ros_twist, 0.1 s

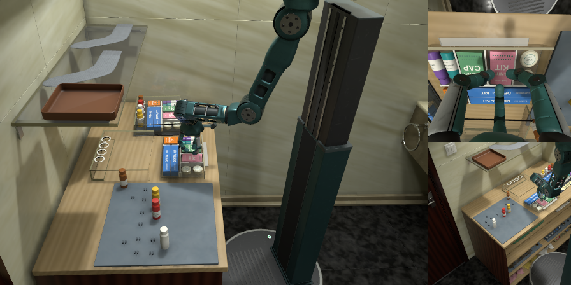R 341 -237 81, 0 -1 -100, 64 77 -1, 26, tips 0 -20 153, 20 11 153, -18 10 153. Base. Camera 592 1033 1014, -22 -79 -57, -97 24 4

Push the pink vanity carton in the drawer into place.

twist: {linear: {x: -0.003, y: 0.019, z: -0.014}, angular: {x: 0.00, y: 0.00, z: 0.00}}
gripper: {position: 0.018}
thumb: {thumb_x: 0.000, thumb_y: 0.028, thumb_z: -0.015}
index: {index_x: -0.035, index_y: -0.027, index_z: -0.013}
middle: {middle_x: 0.029, middle_y: -0.016, middle_z: -0.014}
cmd_vel: {linear: {x: 0.000, y: 0.000}, angular: {z: 0.00}}
